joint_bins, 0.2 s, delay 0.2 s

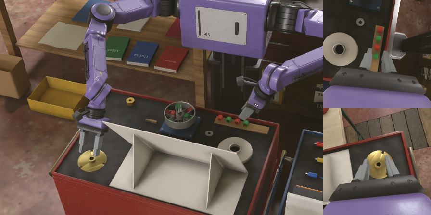R joints 106 38 60 70 72 56 26, 730 -293 55, 56 -4 -83, -7 -100 0, 45. L joints 122 68 57 123 98 72 -67, 421 169 68, -1 -46 -89, -100 3 -1, 30. Torso joints 788. Base. Camera 1761 472 1403, -66 -31 -69, -35 93 -8

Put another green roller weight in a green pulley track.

128 128 128 128 128 128 128 122 121 127 125 127 126 119 129 83 128 128 128 128
